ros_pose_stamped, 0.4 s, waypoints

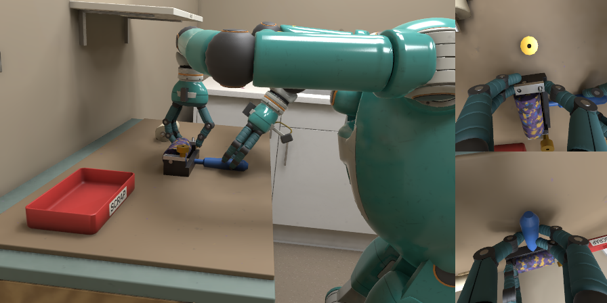R 399 92 34, 51 22 -83, -10 97 20, 18, tips 0 -19 145, 12 18 146, -12 15 145. L 520 38 54, 0 1 -100, -100 9 1, 38, tips 0 28 144, 12 -24 145, -12 -31 147. Base. Camera 254 934 309, 17 -94 -29, -98 -20 7
right_pose: {position: {x: 0.3991, y: 0.0915, z: 0.0345}, orientation: {x: -0.018, y: 0.956, z: 0.112, w: 0.271}}
right_gripper: {position: 0.0183}
right_thumb: {thumb_x: 0.0000, thumb_y: -0.0188, thumb_z: 0.1453}
right_index: {index_x: 0.0115, index_y: 0.0184, index_z: 0.1460}
right_middle: {middle_x: -0.0115, middle_y: 0.0146, middle_z: 0.1448}
left_pose: {position: {x: 0.5199, y: 0.0381, z: 0.0536}, orientation: {x: -0.675, y: 0.737, z: 0.004, w: 0.000}}
left_gripper: {position: 0.0383}
left_thumb: {thumb_x: 0.0000, thumb_y: 0.0279, thumb_z: 0.1442}
left_index: {index_x: 0.0115, index_y: -0.0235, index_z: 0.1451}
left_middle: {middle_x: -0.0115, middle_y: -0.0314, middle_z: 0.1466}
base: {forward: 0.0000, left: 0.0000, turn_left: 0.000}

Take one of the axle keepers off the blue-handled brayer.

right_pose: {position: {x: 0.3992, y: 0.0916, z: 0.0343}, orientation: {x: -0.019, y: 0.956, z: 0.113, w: 0.271}}
right_gripper: {position: 0.0033}
right_thumb: {thumb_x: 0.0000, thumb_y: -0.0087, thumb_z: 0.1420}
right_index: {index_x: 0.0115, index_y: 0.0070, index_z: 0.1416}
right_middle: {middle_x: -0.0115, middle_y: 0.0103, middle_z: 0.1437}
left_pose: {position: {x: 0.5197, y: 0.0381, z: 0.0557}, orientation: {x: -0.676, y: 0.737, z: 0.004, w: 0.001}}
left_gripper: {position: 0.0213}
left_thumb: {thumb_x: 0.0000, thumb_y: 0.0179, thumb_z: 0.1423}
left_index: {index_x: 0.0115, index_y: -0.0187, index_z: 0.1439}
left_middle: {middle_x: -0.0115, middle_y: -0.0175, middle_z: 0.1437}
